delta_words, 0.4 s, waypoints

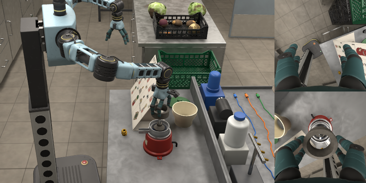R 141 1042 1434, 0 100 0, -52 0 -85, 75, tips 19 -45 131, 19 46 131, -19 47 131, -19 -47 131. L -105 973 2078, 0 100 0, 93 0 -36, 112, tips 19 66 131, 19 -66 131, -19 -66 131, -19 66 131. Base. Camera 1292, 1 55 84, 100 -2 0

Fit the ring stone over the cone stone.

R right 1 down 43 tipaway 0 close 15t500536492i501444481m501443481r501556482 L left 1 tipaway 0 B500500500
